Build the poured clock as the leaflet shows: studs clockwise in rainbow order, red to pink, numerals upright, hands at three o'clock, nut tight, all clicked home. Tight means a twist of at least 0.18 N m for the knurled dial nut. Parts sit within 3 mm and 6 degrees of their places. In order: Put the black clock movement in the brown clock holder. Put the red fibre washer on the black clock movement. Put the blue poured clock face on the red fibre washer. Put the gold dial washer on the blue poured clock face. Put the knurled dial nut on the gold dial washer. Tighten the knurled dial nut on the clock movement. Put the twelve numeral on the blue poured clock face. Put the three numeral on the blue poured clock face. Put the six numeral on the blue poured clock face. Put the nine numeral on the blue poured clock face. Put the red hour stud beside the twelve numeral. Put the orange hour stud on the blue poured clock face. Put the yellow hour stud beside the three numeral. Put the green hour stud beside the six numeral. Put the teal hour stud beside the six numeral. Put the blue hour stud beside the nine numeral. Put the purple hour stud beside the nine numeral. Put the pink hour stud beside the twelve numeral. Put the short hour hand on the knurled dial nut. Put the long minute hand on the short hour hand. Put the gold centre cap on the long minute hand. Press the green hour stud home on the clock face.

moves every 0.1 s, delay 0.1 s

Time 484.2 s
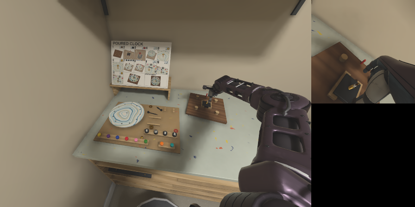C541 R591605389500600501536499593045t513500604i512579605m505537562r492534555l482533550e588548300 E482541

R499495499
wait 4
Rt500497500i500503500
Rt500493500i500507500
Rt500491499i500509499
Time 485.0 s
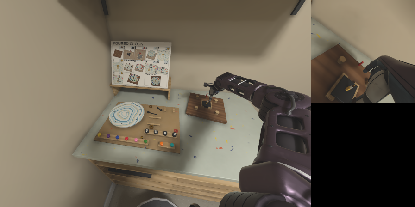C541 R591603389500600501536499593047t513499605i512580605m505537562r492534555l482533550e588547300 E482541

Rt500492499i500507499
hold
hold
hold
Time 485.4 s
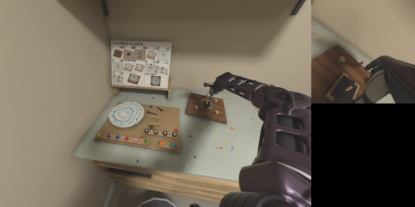C541 R591603389500600501536499593061t512490603i512589604m505537562r492534555l482533550e588547300 E482541

hold
R490499492501497500500t500508500i500490499
R481499483500492500500t500514496i500484491
R470499474500486500500t500516490i500484489
R463499468500483500500t500513487i501489488
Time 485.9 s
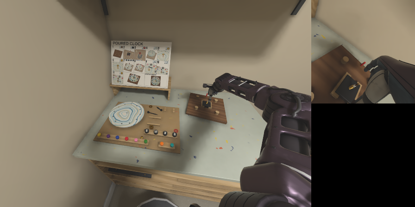C541 R587603385501600501529499596043t513500602i512575600m505537562r492534555l482533550e593547295 E482541

R458500465500481500500t500511490i501491494e518498477
R457501464499480500500t500502499i500500499
R456502463499480500500t500504500i500496499m500500499r500500499l501500499
R456503463499480500500t501504499m500500501r500501500l501500500
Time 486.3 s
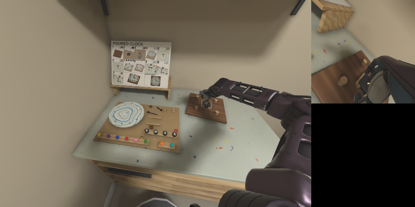C541 R569604370501600501501499600029t513510593i513567592m505537562r492534555l482533550e599547287 E482541

R456504463499480501500t501506497i501494498m500499500r500500499
R457505464499480501500t500500498i500498500m500500501r500500501
R457506464499479501500t500500499i500499500
R457507464499479500500t500504499i501496499m500500498r500500499l500500499
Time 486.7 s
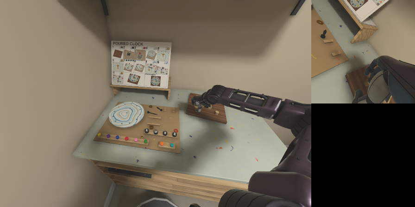C541 R554605358501600501477499597022t513515591i514562591m505536562r492534555l482533550e602549283 E482541

R457510465499480500500t500501500i500499500m500500499r500500499l499500500
R458514465499480500500t500504499i500495499m500500498r500500498l500500499
R460519467499480500500t500499500i499503501m500500501r500500501l500500501
R464523471499481500500e492500511
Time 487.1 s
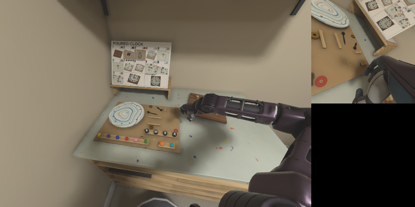C541 R538610344501600501451499587018t513517590i514559590m505537561r492534554l482533549e601550285 E482541

R475525479499484501500e492501511
R485523488499489501500e494503508
R494515495500494500500e498504504
R498506498e500502502
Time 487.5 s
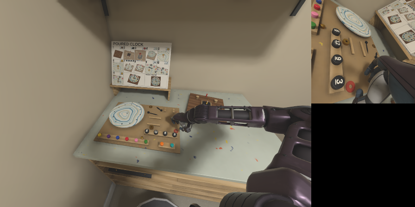C541 R529620337501600500435500576021t513516590i514563591m505537562r492534556l482533550e598551289 E482541

Re501500500
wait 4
R499500500
hold
R499500500
hold
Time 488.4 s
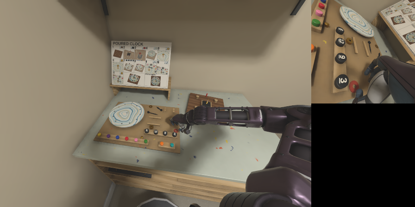C541 R529620337501600500435500576021t513516590i513563591m505537562r492534556l482533550e598551289 E482541

hold
R500510499500499501500
R500519499499499501500
R500520499
R499515500
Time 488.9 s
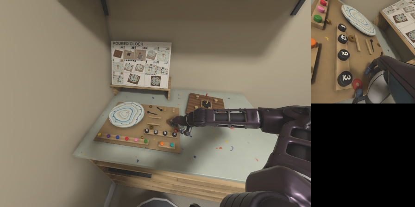C541 R529626337500600499434500575021t513516590i513563591m505537562r492534556l482533550e597553290 E482541

R499508499
hold
hold
Rt501505500i501496501
hold
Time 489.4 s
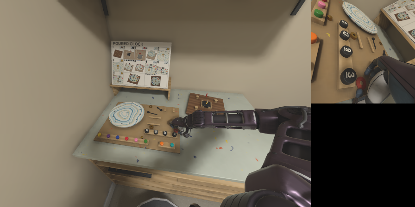C541 R529627337499600500434500575021t513516590i514563591m505537562r492534556l482533550e597553291 E482541

Ri500496501
Ri500496501
Ri500496501
Rt500501501i500496501
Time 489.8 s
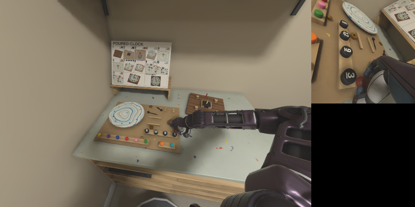C541 R529627337499600500434500575014t514521590i514559591m505537562r492534556l482533550e597553291 E482541

Rt500502501i500496501
Rt500503500i500496500
Rt500504500i500495501
Rt500501499i500498499
